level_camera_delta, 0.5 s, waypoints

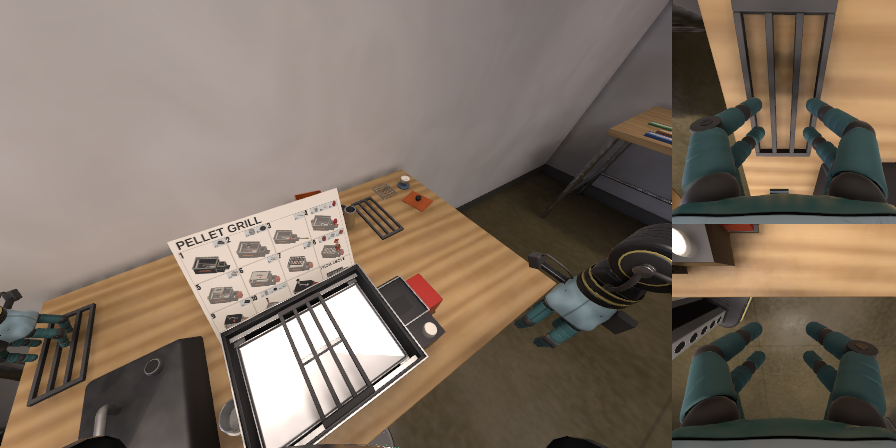R 390 450 161, 0 100 0, 86 0 51, 44, tips 19 -30 131, 19 31 131, -19 31 131, -19 -30 131. L -700 608 170, 0 100 0, 87 0 50, 45, tips 19 31 131, 19 -31 131, -19 -30 131, -19 31 131. Base. Head 0 47. Camera 663, 0 73 68, 100 0 0

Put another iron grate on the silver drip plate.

R500500500500500500501t500500500i500500500m500500500r500500500 L498540501501500501499i500500500m500500500r500500500 B500500500
